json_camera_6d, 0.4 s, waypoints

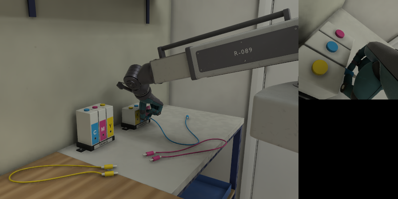R -5 86 1086, -6 95 29, 62 -19 76, 0, tips 17 37 104, 19 58 104, 7 33 70, -7 29 64, -17 31 57. Base. Camera 378, 0 -97 -24
{"arm": {"position": [-0.005, 0.086, 1.086], "rotation": [-0.782, -0.228, 0.580, 0.620, -0.194, 0.760], "gripper": 0.000, "thumb": [0.017, 0.037, 0.104], "index": [0.019, 0.058, 0.104], "middle": [0.007, 0.033, 0.070], "ring": [-0.007, 0.029, 0.064], "little": [-0.017, 0.031, 0.057]}, "base": [0.000, 0.000, 0.000]}

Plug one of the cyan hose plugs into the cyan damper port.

{"arm": {"position": [-0.008, 0.085, 1.086], "rotation": [-0.772, -0.229, 0.593, 0.633, -0.192, 0.750], "gripper": 0.000, "thumb": [0.021, 0.057, 0.090], "index": [0.023, 0.038, 0.089], "middle": [0.007, 0.032, 0.071], "ring": [-0.008, 0.029, 0.063], "little": [-0.017, 0.031, 0.058]}, "base": [0.000, 0.000, 0.000]}
